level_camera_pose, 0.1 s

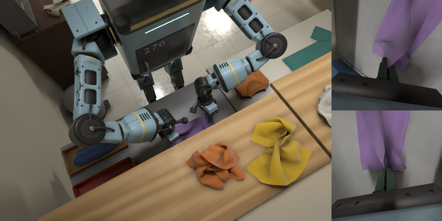R -34 990 248, 7 99 -13, 57 -14 -81, 2. L 167 987 344, 24 87 -42, -45 49 75, 2. Base. Camera 1045, -5 93 37, 100 6 0
R492748312507599487557486419002 L542747336524587458455549575002 B500500500

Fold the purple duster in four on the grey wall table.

R491749314505599491559490420003 L541748338523587456454550573003
